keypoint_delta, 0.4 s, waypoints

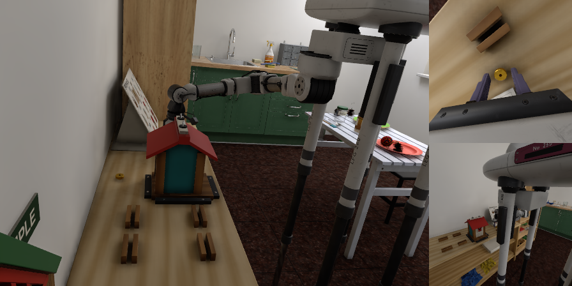R -115 504 1249, -1 100 -1, -20 -1 -98, 46. Base. Camera 528, 4 35 94, 99 -11 0

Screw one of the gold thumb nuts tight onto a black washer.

R500508500492500461508500539 B500500500
